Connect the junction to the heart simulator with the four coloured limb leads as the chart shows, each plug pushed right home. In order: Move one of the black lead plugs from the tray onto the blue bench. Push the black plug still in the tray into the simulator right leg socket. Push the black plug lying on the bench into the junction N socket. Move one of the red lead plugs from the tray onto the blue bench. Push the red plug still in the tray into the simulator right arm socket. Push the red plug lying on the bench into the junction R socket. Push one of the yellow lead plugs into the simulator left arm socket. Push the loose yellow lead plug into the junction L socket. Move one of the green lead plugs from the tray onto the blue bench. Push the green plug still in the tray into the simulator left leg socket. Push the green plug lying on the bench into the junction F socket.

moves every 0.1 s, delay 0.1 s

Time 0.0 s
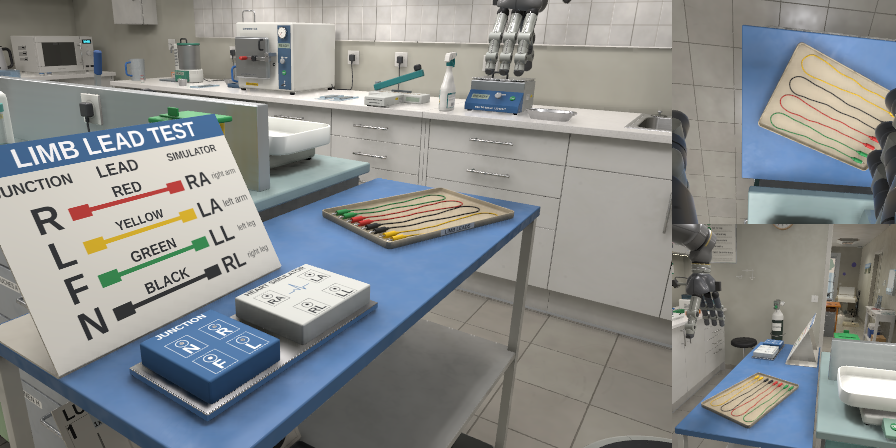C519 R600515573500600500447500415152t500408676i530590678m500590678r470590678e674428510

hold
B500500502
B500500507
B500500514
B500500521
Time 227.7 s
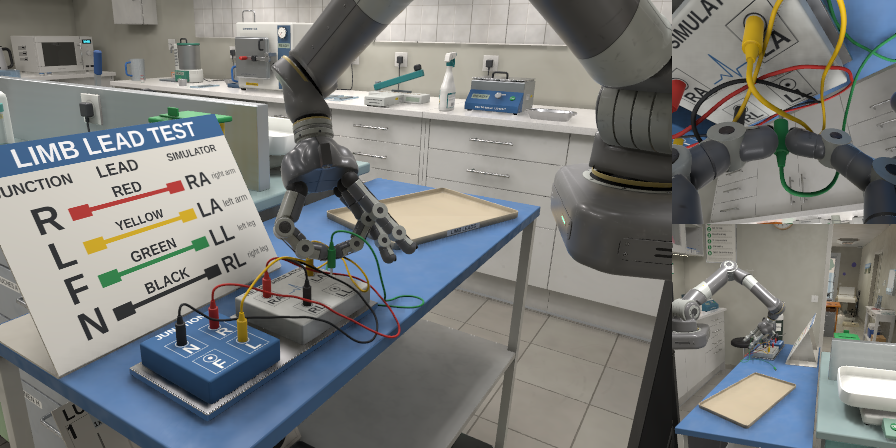C519 R500577438517587454597495525005t500483658i530594676m500511660r470607671e541468402

R504509505
R506505508
R508502510
R508501510
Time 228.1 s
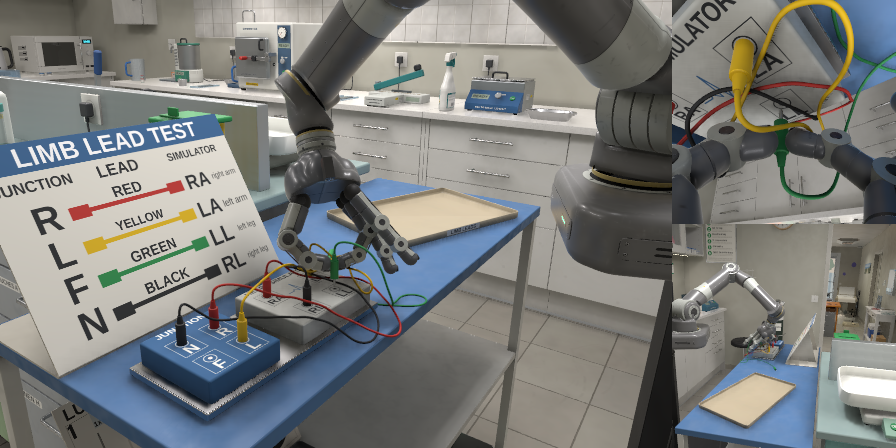C519 R501581440517587454597495525005t500483658i530594676m500511660r470607671e539470403

R507500509
R503500504
R497499497
R494499493
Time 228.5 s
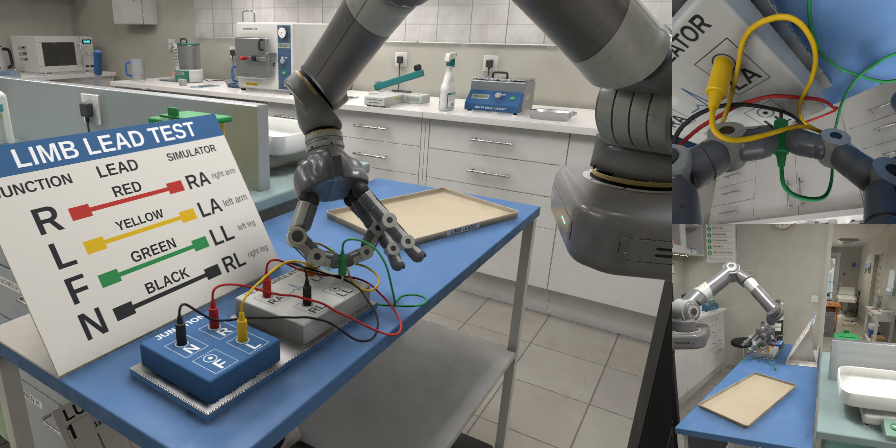C519 R504582444516587454597495525005t500483658i530594676m500511660r470607671e538470405

R493499491
R495499493
hold
R499500500
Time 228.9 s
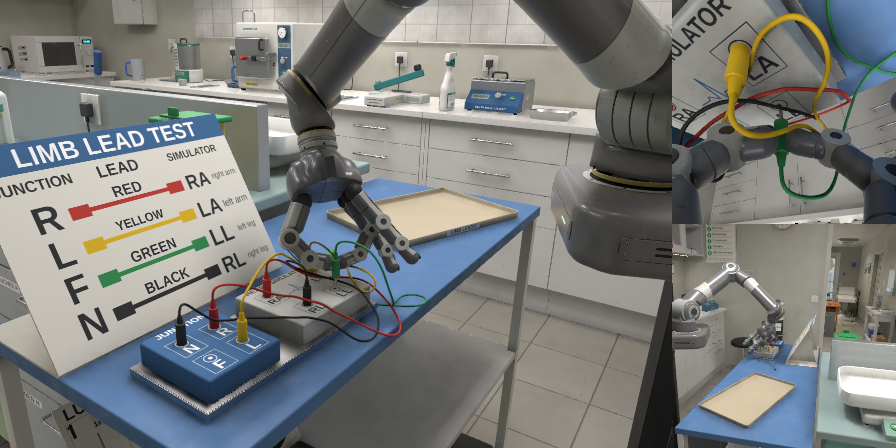C519 R501581440517587454597495525005t500483658i530594676m500511660r470607671e539470403

hold
hold
R500501501497499500500
R499502503495499499500
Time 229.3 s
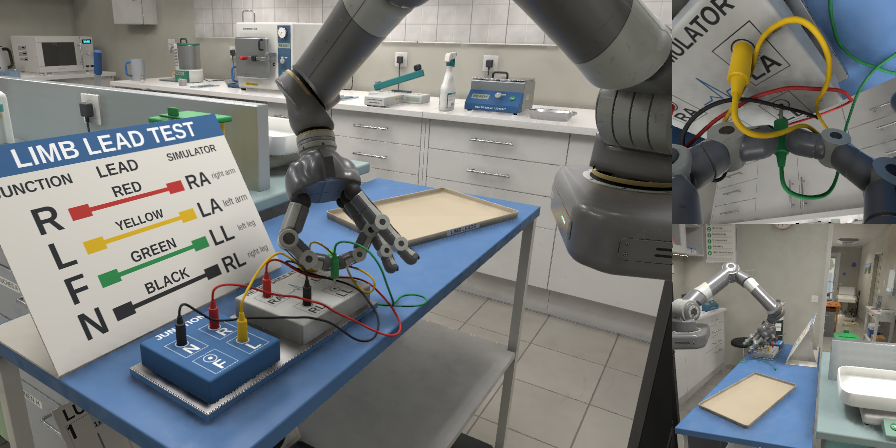C519 R501581440517587454597495525005t500483658i530594676m500511660r470607671e539470403

R499504503496500499500
R500505501
R500505499
R500504500
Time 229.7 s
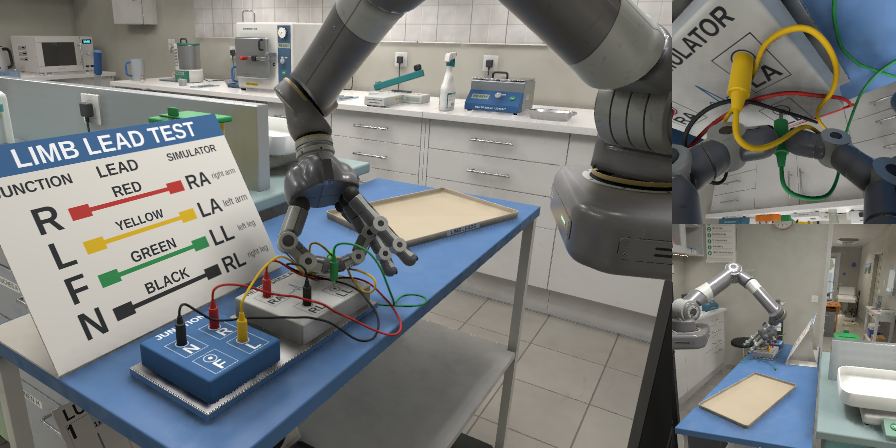C519 R501583441518585450596495526005t500483658i530594676m500511660r470607671e536471407

hold
R500502500t500509496i500501500m500486492r500501499
Rt500510495m500483491
R500501500t500512494m500481489
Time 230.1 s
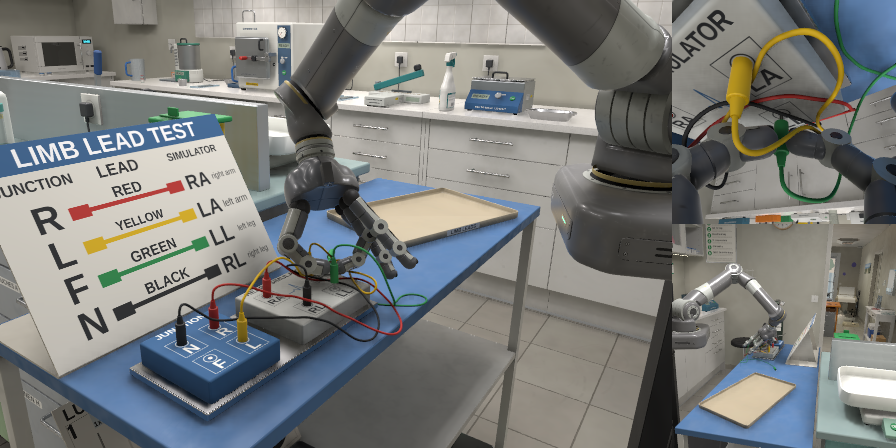C519 R501584441518585450596495526005t500483658i530594676m500511660r470607671e536472407

Rt500514492m500478486
R500504500t500515491m500476484
R500507500
R500510500
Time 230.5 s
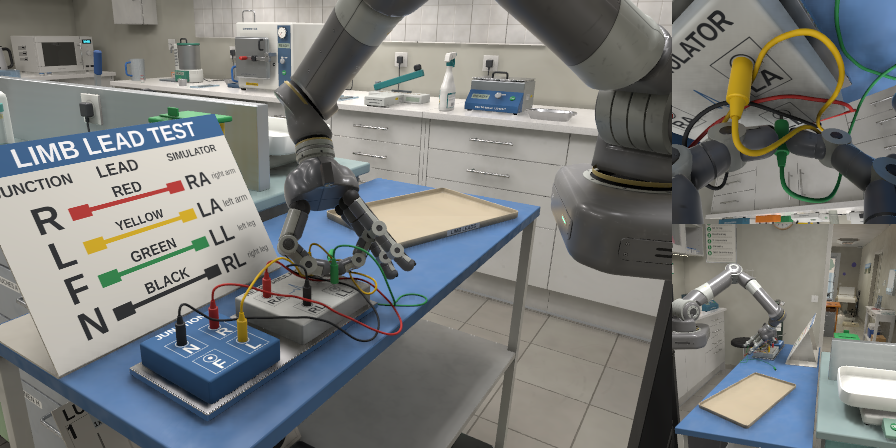C519 R501584441518585450596495526005t500484658i530595676m500512660r470603673e535472407

R500511500
R500512500
R500512500
hold
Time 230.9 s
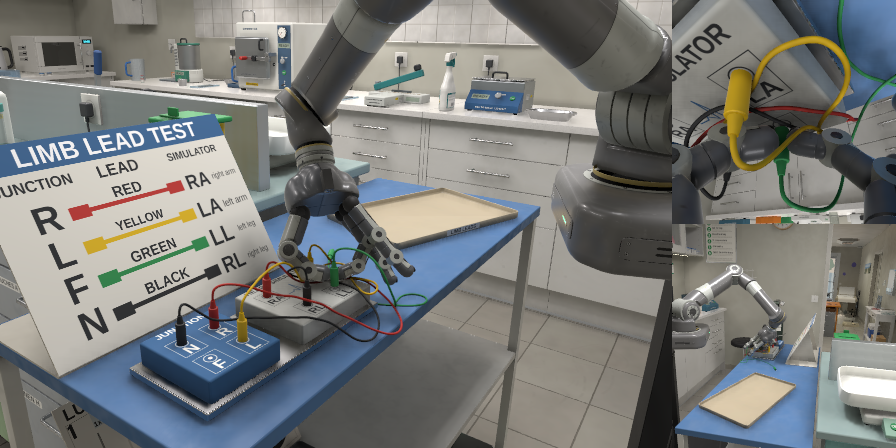C519 R501586441517585450597495526005t500484658i530595676m500512660r470603673e534474408

hold
hold
hold
hold
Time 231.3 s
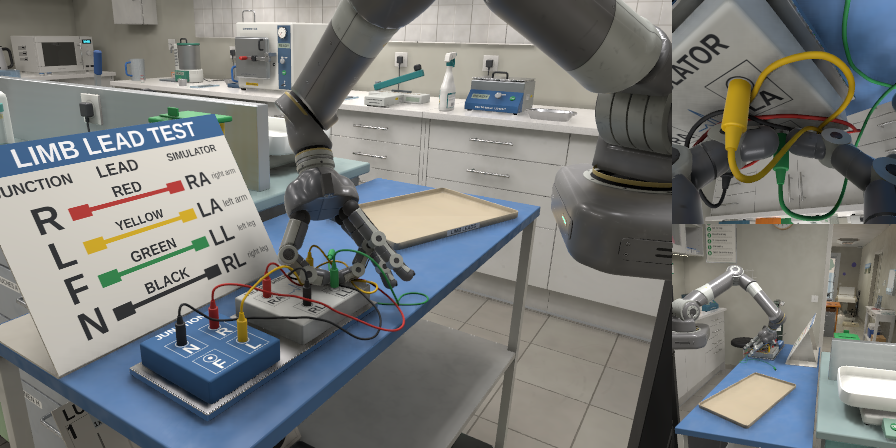C519 R501588441517585450596495526004t500484658i530595676m500511660r470603673e534474407

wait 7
R500500499r500504498
R500496499t500511493i500504498m500481488r500507495
R500493499t500502498i500516491m500494495r500508495
R500492500t500493501i500517491m500508499r500512491e503497497
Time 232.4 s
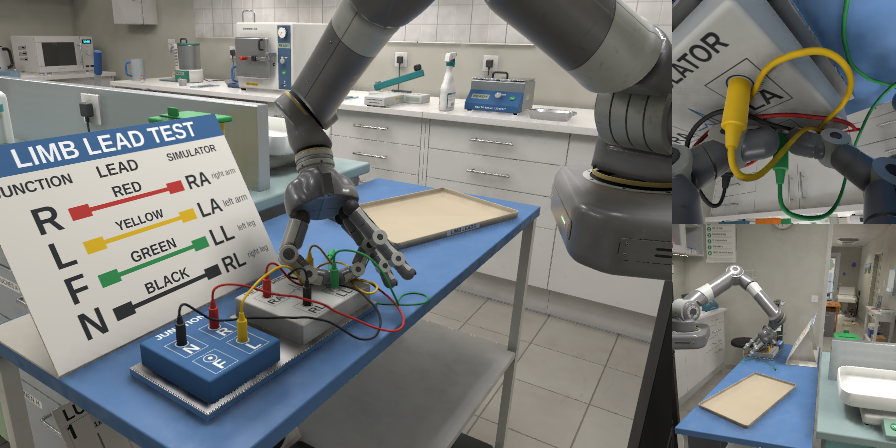C519 R501587441518585450596495526004t500484658i530595676m500511660r470606672e534474407

R500494500t500491502i500521487m500512500r500511492
Rt500491500i500517488m500513501r500510492
Rt500495500m500507501r500509492
Rt500498499i500506495m500502500r500505495
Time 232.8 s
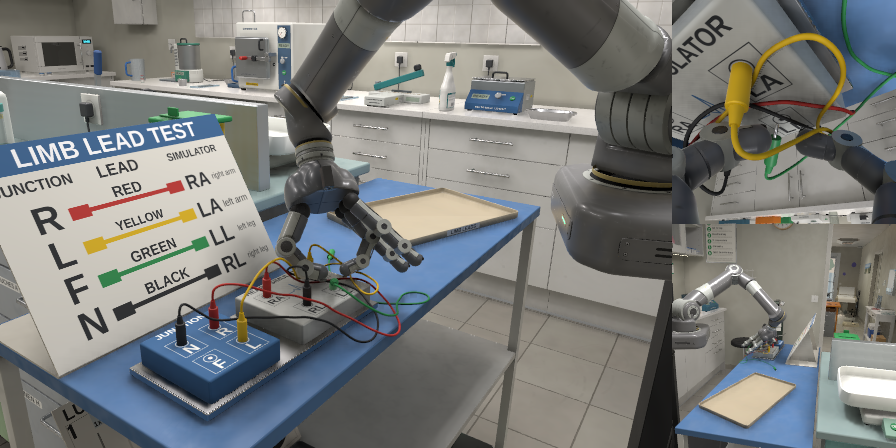C519 R501585441518585450596495526021t500477659i530619662m500521660r470620662e535473407

hold
Rr500505496
hold
hold
